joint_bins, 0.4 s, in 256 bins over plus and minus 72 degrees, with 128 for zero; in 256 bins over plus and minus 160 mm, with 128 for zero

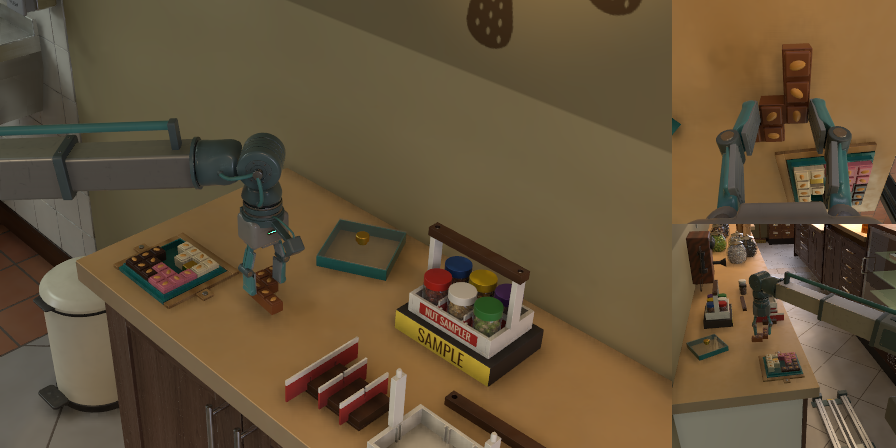R joints -41 96 181 181 0 -96 48, 665 541 62, 0 0 -100, -12 -99 0, 47. Torso joints 599. Base. Camera 1672 -303 1023, -59 60 -54, 70 71 2

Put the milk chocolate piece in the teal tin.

121 132 97 97 128 124 130 109 128 128 128 128
